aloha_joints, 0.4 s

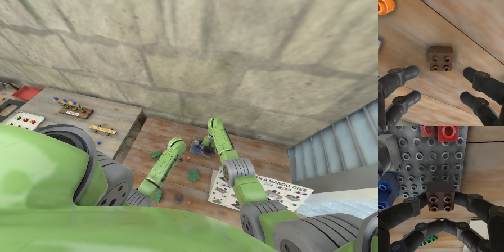R joints -21 10 39 27 149 116 -107, 432 -28 51, -34 1 -94, -2 -100 0, 25, tips 18 -20 146, 18 21 146, -18 6 141, -18 -4 140. L joints -12 -38 47 75 9 -84 -16, 407 191 50, 28 19 -94, -56 83 0, 54, tips 18 35 146, 18 -35 147, -18 -34 146, -18 34 146. Torso joints 781. Base. Camera 100 19 894, 51 13 -85, 25 -97 0
[-0.215, -0.656, 0.817, 1.306, 0.154, -1.459, -0.281, 0.43, 0.018, 0.035, 0.146, 0.018, -0.035, 0.147, -0.018, -0.034, 0.146, -0.018, 0.034, 0.146, -0.365, 0.178, 0.676, 0.467, 2.602, 2.017, -1.867, 0.20, 0.018, -0.020, 0.146, 0.018, 0.021, 0.146, -0.018, 0.006, 0.141, -0.018, -0.004, 0.140, 0.781, 0.000, 0.000, 0.000]

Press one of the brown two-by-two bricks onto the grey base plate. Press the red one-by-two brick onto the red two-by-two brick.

[-0.218, -0.654, 0.814, 1.303, 0.150, -1.456, -0.277, 0.43, 0.018, 0.035, 0.146, 0.018, -0.035, 0.146, -0.018, -0.035, 0.146, -0.018, 0.035, 0.146, -0.365, 0.197, 0.636, 0.467, 2.629, 1.973, -1.845, 0.08, 0.018, 0.008, 0.133, 0.018, -0.018, 0.126, -0.018, -0.014, 0.128, -0.018, 0.015, 0.129, 0.781, 0.000, 0.000, 0.000]
